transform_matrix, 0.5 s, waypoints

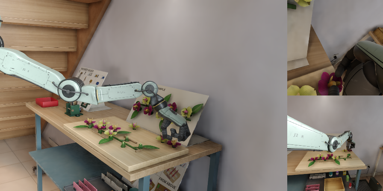R 878 -238 52, -1 0 -100, 86 -51 -1, 10, tips 22 35 129, 24 78 130, 8 52 89, -13 48 80. Camera 424 -1309 481, 26 95 -19, 96 -26 5
matrix: 0.513 0.858 -0.008 0.878 0.858 -0.513 0.000 -0.238 -0.004 -0.006 -1.000 0.052; gripper: 0.010; thumb: 0.022 0.035 0.129; index: 0.024 0.078 0.130; middle: 0.008 0.052 0.089; ring: -0.013 0.048 0.080

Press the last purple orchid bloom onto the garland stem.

matrix: 0.513 0.858 -0.005 0.878 0.858 -0.513 -0.001 -0.238 -0.004 -0.004 -1.000 0.045; gripper: 0.004; thumb: 0.022 0.040 0.128; index: 0.024 0.073 0.130
